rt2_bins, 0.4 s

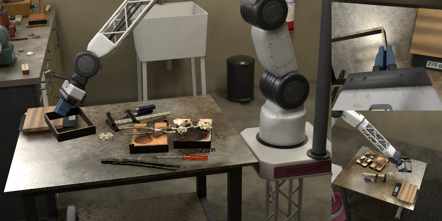R 899 157 115, 59 16 -79, 28 -96 1, 5. Camera 768 1829 752, -13 -92 -37, -99 16 -5

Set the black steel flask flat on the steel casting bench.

0 167 153 84 129 128 138 255
